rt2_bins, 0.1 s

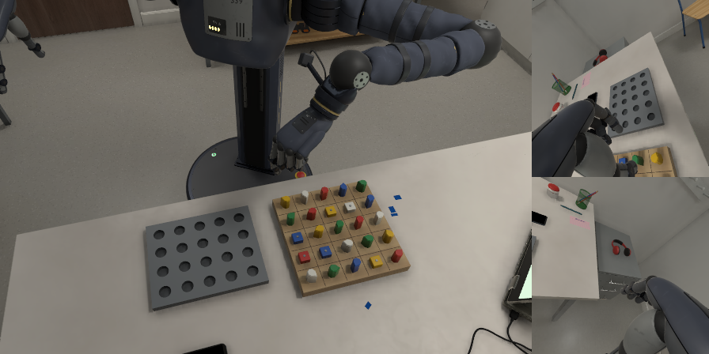R 475 -294 1062, 0 0 -100, 100 0 0, 96, tips 15 -12 123, 21 106 124, 4 106 125, -13 107 122, -28 104 102. L 426 243 917, 2 -1 -100, -78 63 -2, 28, tips 15 -17 125, 15 -76 125, 6 -44 74, -10 -40 64, -21 -39 59. Camera 944 346 1526, -60 -18 -78, -30 96 1

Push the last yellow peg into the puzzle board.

0 128 128 128 128 128 128 0 128 128 128 128 128 128 128 128 128 128 128 128 128 128 128 128 128 128 128 128 128 181 128 128 128 128 128 128 128 128 128 128 128 129 128 128 128
